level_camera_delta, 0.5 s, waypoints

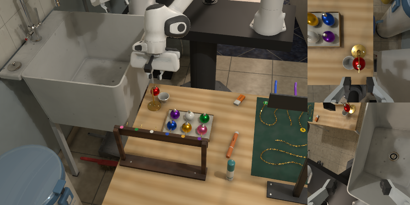R -240 755 1362, 29 89 -34, -95 31 1, 80. L -84 912 1044, -10 93 -35, -96 0 27, 28. Camera 1041, -7 71 70, 100 10 0

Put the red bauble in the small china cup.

R500500500 L495532484500499500500
